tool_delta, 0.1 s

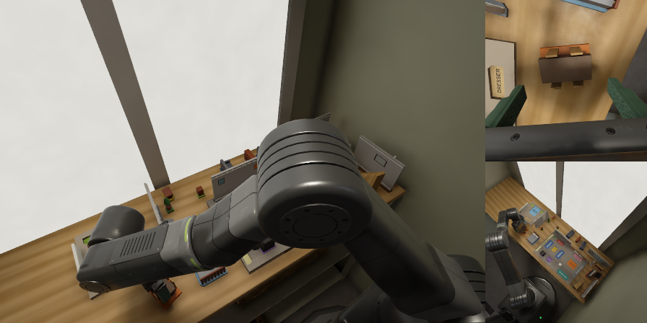R -229 640 249, 0 100 0, 75 0 -66, 102. Base. Camera 731, -1 70 71, 100 2 0

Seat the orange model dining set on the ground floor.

R505501529500500500500 B500500500
